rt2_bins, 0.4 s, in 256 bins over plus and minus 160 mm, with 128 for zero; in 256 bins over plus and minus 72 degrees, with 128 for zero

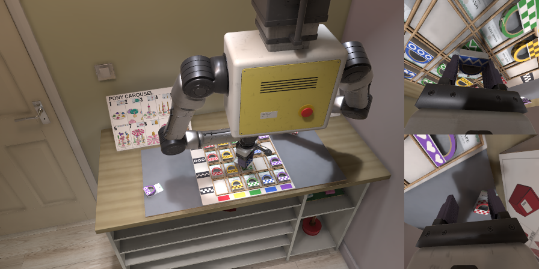R 406 -194 76, 0 0 -100, 99 -16 0, 60. L 196 31 75, 0 1 -100, -71 71 1, 50. Base. Camera -792 287 1183, 73 -5 -68, -11 -99 -5

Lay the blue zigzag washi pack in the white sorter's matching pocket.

0 134 76 116 128 128 89 91 130 79 119 128 128 71 121 128 128 128
